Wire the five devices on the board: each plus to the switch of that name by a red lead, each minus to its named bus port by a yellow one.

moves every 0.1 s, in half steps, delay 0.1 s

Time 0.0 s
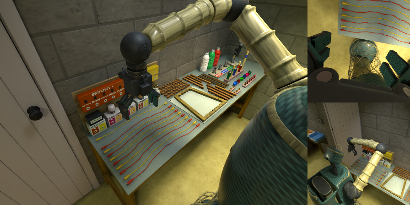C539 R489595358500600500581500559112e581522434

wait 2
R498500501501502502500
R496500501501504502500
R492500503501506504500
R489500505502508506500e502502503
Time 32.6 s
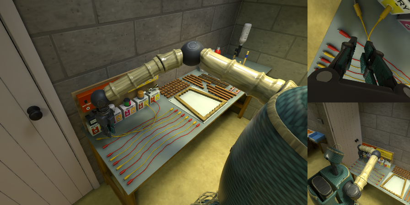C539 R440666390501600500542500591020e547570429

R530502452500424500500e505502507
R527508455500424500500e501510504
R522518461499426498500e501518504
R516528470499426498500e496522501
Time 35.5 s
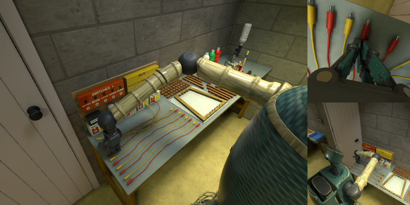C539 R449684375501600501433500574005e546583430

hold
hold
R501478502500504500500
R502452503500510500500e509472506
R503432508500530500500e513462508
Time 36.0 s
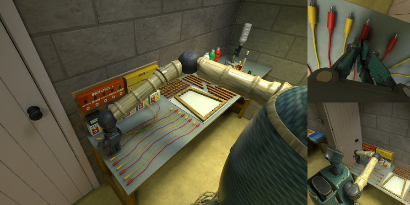C539 R449682376501600501434500575005e546581430

R504428512499550498500e515454507
R504426519499564498500e516446506
R505428521501572497500e518446505
R508438529502576499500e519452506
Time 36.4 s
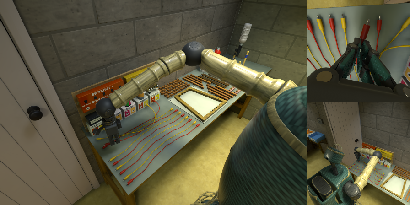C539 R450666379502600501468500595005e549571432

R508452540500576500500e522460511
R511478555499576498500e527474518
R512502570499576498500e528488522
R510536585500574500500e525508526
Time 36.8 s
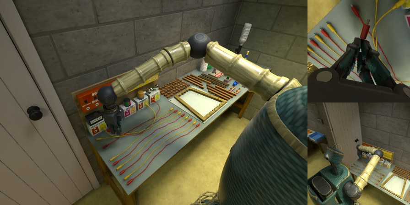C539 R452658389502600499525500597005e554563434

R505560596500572500500e520524525
R495572584500558500500e507540517
R483572560502542499500e489546502
R481558535502526499500
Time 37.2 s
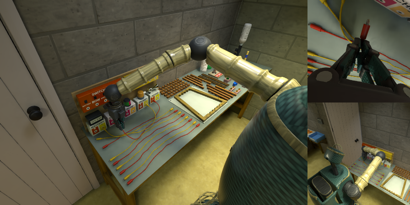C539 R452671407502600497567500575005e558567439

R484538519501516502500
R491518508
hold
hold
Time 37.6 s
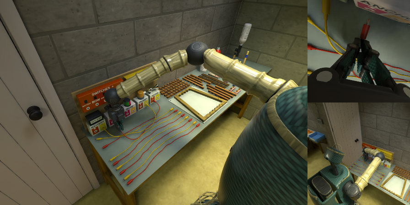C539 R449678411502600497574500567005e555574439

hold
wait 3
R499500498
hold
hold
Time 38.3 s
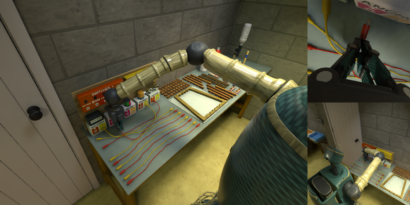C539 R449678411502600497574500567005e555573439

hold
R491498504
R484498509
R484500511
R486500512
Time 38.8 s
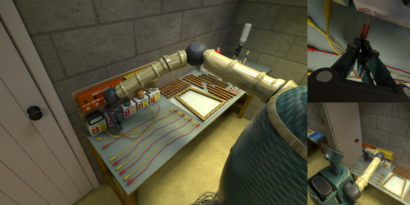C539 R447678412502600497574500567005e554574438

R489498512
R487498514e493510497
R484500519e493512497
R481500522e492510496
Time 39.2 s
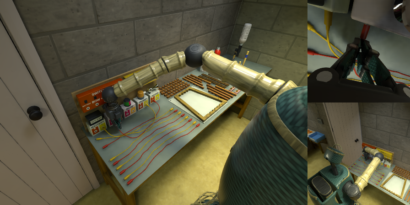C539 R445678414503600497574500567005e553576437

R485500520e496506498
hold
hold
hold
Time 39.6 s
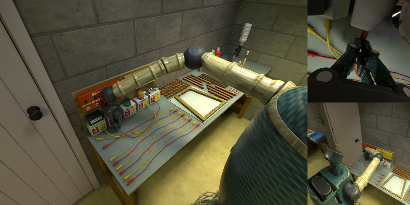C539 R444678414504600496574500567005e552578436

R494498509
R498498501
R500498500
R500498500503500501500
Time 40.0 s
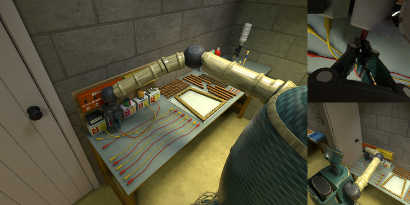C539 R444678414502600497574500567005e553577437

hold
hold
R498498501501500502514
hold
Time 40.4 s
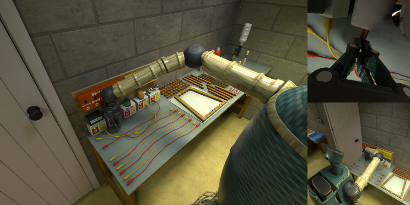C539 R444678414503600498574500567005e552576436

hold
hold
R505490494
R513472484
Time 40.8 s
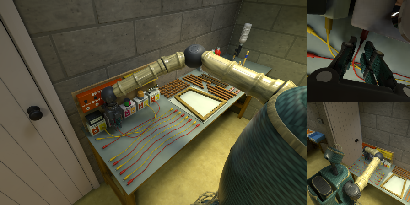C539 R444678414502600498574500567020e553576436

R517454469500490500500e513468505
R517446447500472500500e511466502
R516456431499452498500e504470495
R513472423500436500500e493482490
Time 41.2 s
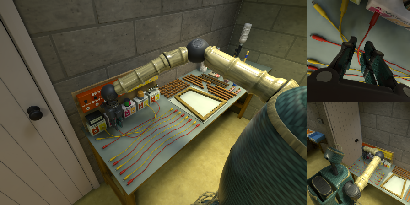C539 R448668406502600498564500577020e555570437

R512488419500428500500e490496490
R515494419500426500500e488502489
R518498420499426498500e488504489
R519504422499426498500e486504487
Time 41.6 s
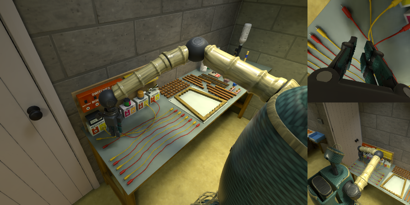C539 R451665389502600500515499599020e553567435

R515512427498426501500e485512489
R512522436498426501500e483524490
R508532451500430500500e484530491
R502538467500440500500e484532491
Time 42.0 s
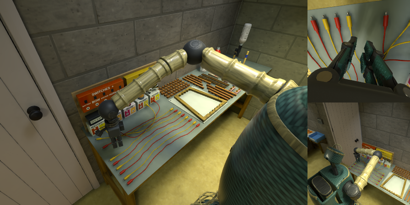C539 R454669374502600501461500592020e550570432

R496536481500454500500
R496530491498468501500
R498520497498480501500
hold
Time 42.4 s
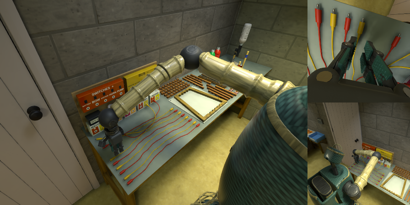C539 R454676370501600501434500575020e547575431

hold
hold
R504510495
R507522493
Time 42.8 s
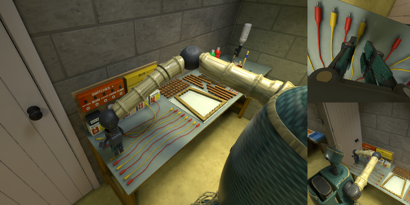C539 R454677370501600501433500574020e547576431

R505528494e493520497
R502528499e494524499
R500524500
R500516500
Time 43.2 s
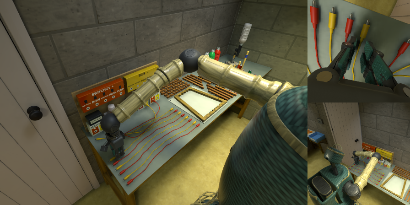C539 R454683369501600501433500574020e546579431

R500508500
R500502500
R500502500502500499480
hold
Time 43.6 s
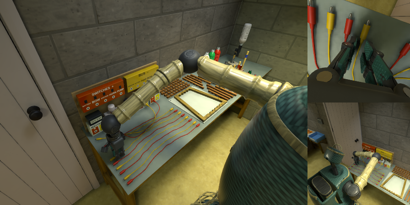C539 R454684369501600501433500574020e546580430

hold
hold
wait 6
R501502502
hold
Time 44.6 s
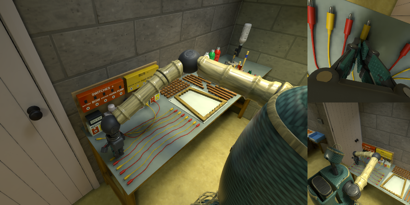C539 R454684369501600502433500574005e546580430

hold
hold
R501480502500502500500
R501456504500508500500e509476506
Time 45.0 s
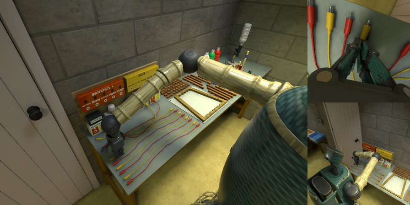C539 R454684369501600502433500574005e546580430

R502428511500526500500e517460510
R504412517500544500500e522444511
R506404523499558498500e528434512
R508404529499568498500e531436513
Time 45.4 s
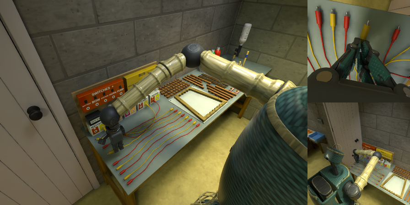C539 R455671372501600501448499585005e549572432

R509416538500572500500e533440513
R510432549500572500500e535448515
R515458567499572498500e539462522
R519486584499570498500e541478528
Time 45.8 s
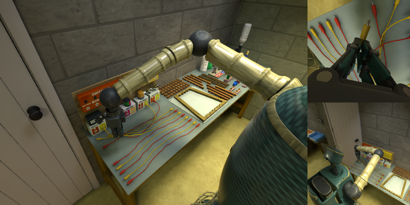C539 R457653380501600500497500600005e556559435

R519522598500564500500e540500533
R518550607502560499500e537518536
R513574603502554499500e523534530
R503582593503548501500e514542524
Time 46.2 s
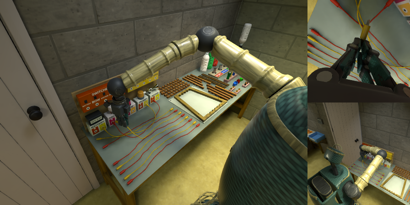C539 R461656400502600499545500589005e565558442

R494582572501540502500
R486574551501530502500
R484558530503520501500
R486538515503512501500e488526496
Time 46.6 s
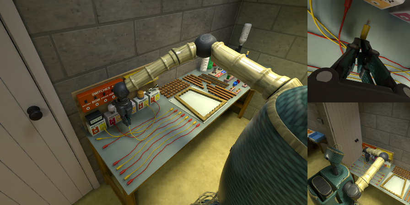C539 R460673417502600498570500571005e565567445

R492518506e496520501
Re500504500
hold
hold
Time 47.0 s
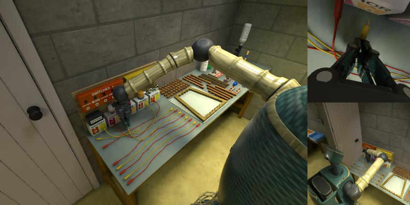C539 R458678419501600499574500567005e564571445

hold
R500500500
hold
R494500502499500498500
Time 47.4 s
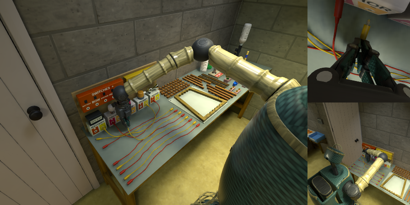C539 R458678419501600499574500567005e564571445

R486498507497500499500
R481498511
R485500513
R489500512
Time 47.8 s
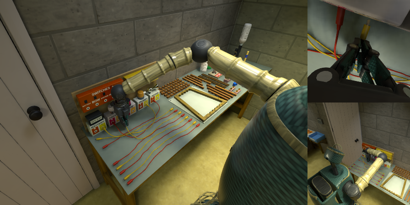C539 R455678421502600498574500567005e562572444

R489500512
R485500517
R481500522
R485500520
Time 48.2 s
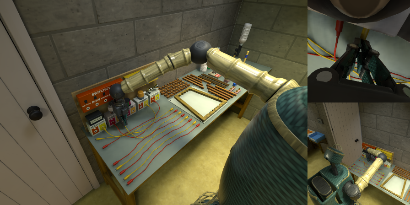C539 R453678422502600497574500567005e561574443

hold
hold
hold
R494500509e505498504
R500500500e506496505
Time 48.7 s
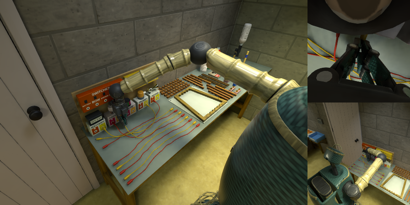C539 R453678423503600496574500567005e560575443

R502500499
hold
hold
R500498500500500500514
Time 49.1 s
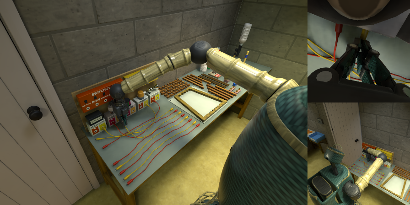C539 R453678423502600498574500567006e561574444

hold
hold
hold
R505490494
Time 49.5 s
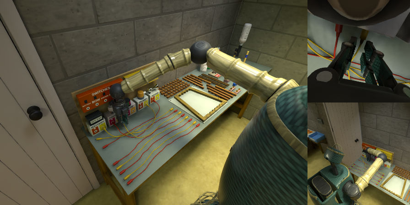C539 R453678423502600498574500567020e561574444

R514472485
R535456488500510500500
R564450502500524500500e556448529
R592458521500538500500e582444541
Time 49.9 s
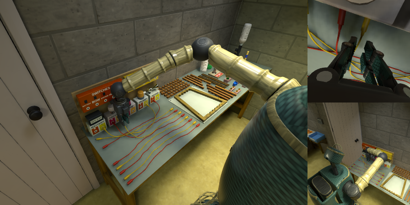C539 R457673421501600498576500565020e564568445

R614472538499552498500e597444545
R626484542499560498500e604444542
R631490536499562498500e608446537
R635494526499562498500e608450530
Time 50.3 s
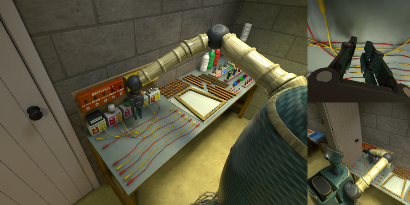C539 R479666427500600498594500535020e584556454

R637496520499564498500e608450523
R638498514501564497500e609452517
R637498512501562497500e608456513
R637504512499562498500e608462508
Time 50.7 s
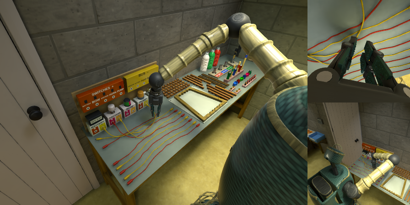C539 R509666432499600498599501489020e608545459

R638510517499566498500e608468506
R623524520501564497500e593482504
R595538522501556497500e564498505
R564546519501544497500e536508507
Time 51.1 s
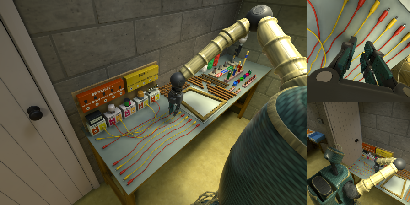C539 R537668436498600499584501445020e630538461

R536542517501530497500
R518530512499518498500
R506512505
hold
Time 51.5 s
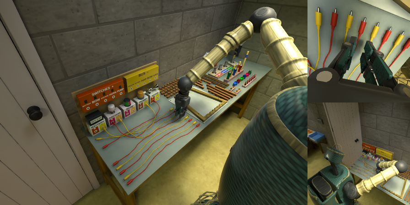C539 R546677440499600498568500426020e635540462

hold
hold
hold
R499498498
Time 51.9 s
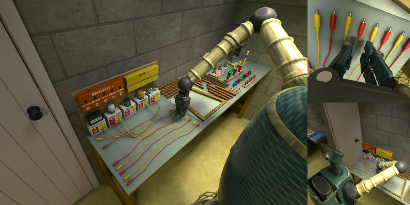C539 R547677440499600498567500426020e635540462

hold
hold
hold
R495512503
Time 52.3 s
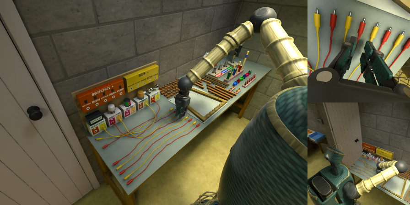C539 R546677440499600498567500426020e635540462

R491522504501502502500
R492528503
R498528501e485518506
R500524500e490516507
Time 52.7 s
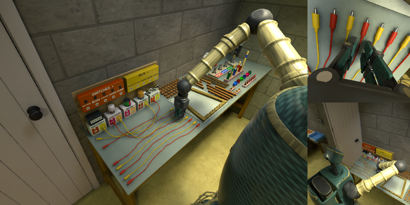C539 R545681440498600499567500425020e632542463

R500518500e491512504
Re493506500
hold
hold
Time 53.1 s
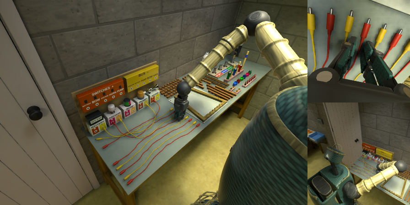C539 R545684440498600499567500425020e630544464

R500500500500500500490
R500500500500500500490
R500500500500500500484
hold
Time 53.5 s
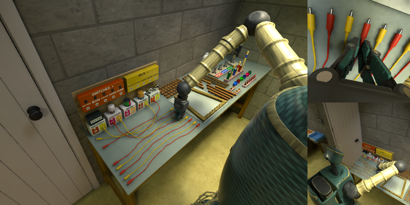C539 R545684440498600499567500425007e630544464

hold
hold
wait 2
R499478498500498500500
R494454499500492500500e519478492
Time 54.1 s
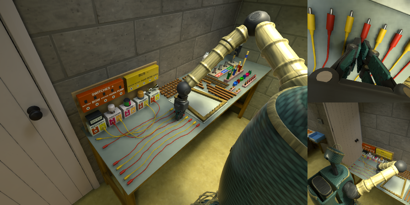C539 R545684440498600499567500426005e630544464

R487430499500474500500e525474490
R478416500499454498500e525472490
R470408502499440498500e522474490
R462410502500432500500e516480491
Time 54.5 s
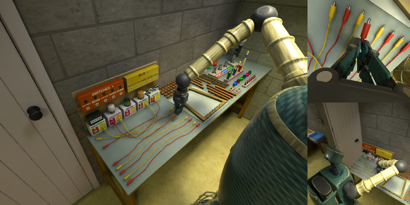C539 R542668441499600498583500444005e635539462

R455420502500428500500e501490494
R446436503500426500500e482498498
R426464505500426500500e453514503
R404490505500428500500e424528506
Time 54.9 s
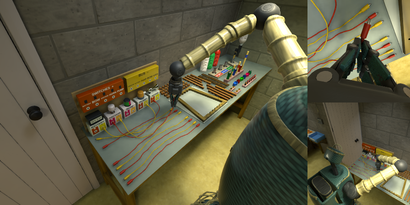C539 R532652441500600498600500495005e636536460

R389522508500436500500e401546508
R386548511500444500500e392556506
R392570516501448502500e394570505
R401578522502450503500e405574503
